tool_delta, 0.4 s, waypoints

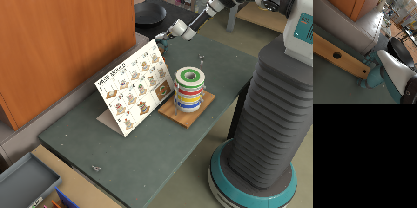R 28 1133 1549, -5 100 -3, -79 -2 61, 56, tips 15 13 124, 23 84 126, 6 83 125, -10 40 64, -21 39 58. Base. Camera 1148, 0 72 69, 100 0 0

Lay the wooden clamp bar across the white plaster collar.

R516501498501496500514t500490500i500503500m500504500r500500501l500500501 B500500500
